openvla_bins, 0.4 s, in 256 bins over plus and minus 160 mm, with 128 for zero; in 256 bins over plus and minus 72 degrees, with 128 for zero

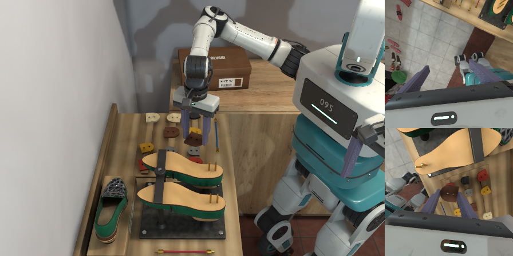R 10 29 1212, 0 75 66, -90 -30 33, 55. L 377 138 811, 0 75 66, -49 -57 65, 128. Camera 1857, 0 -75 -66

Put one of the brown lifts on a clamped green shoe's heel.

163 138 90 128 97 100 91 128 128 128 128 128 128 255
